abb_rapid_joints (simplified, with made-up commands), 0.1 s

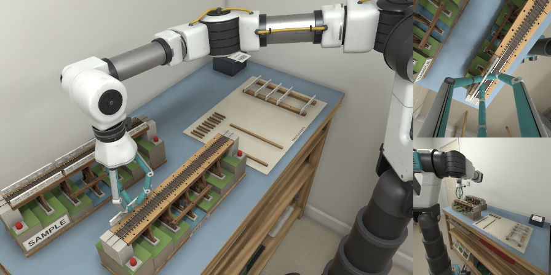R joints 81 20 -80 61 -97 93 82, 626 -41 177, -6 4 -100, -75 66 7, 9, tips 0 -3 199, 12 8 200, -13 8 200. Torso joints 484. Base. Camera 500 480 817, -7 -75 -66, -100 9 0
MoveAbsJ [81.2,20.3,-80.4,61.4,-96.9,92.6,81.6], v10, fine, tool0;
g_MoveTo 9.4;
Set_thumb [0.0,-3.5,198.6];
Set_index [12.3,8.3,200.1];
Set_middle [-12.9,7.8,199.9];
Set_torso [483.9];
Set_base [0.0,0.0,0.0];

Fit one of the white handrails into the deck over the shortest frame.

MoveAbsJ [80.9,20.0,-80.5,60.8,-96.6,92.7,80.6], v30, fine, tool0;
g_MoveTo 0.2;
Set_thumb [0.0,4.7,195.6];
Set_index [9.3,2.0,198.3];
Set_middle [-9.3,1.0,198.1];
Set_base [-0.1,0.1,0.0];
